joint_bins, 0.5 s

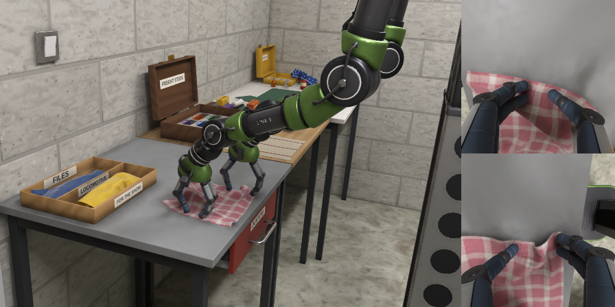R joints -32 0 66 -31 -34 -132, 438 -37 817, -1 0 -100, -100 -7 1, 59, tips 0 -40 145, 12 36 146, -12 36 146. L joints -8 2 64 -8 -27 -164, 498 160 818, -1 -5 -100, 100 2 -1, 30, tips 0 24 145, 12 -24 146, -12 -23 146. Torso joints 845. Base. Camera 12 1216 1381, 33 -89 -33, -93 -37 5

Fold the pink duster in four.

127 127 132 129 126 127 112 128 128 128 128 127 128 128 128 128 128 128 128 128 128 128 65 128 129 128 128 128 128 128 128 128 128 128 128 128
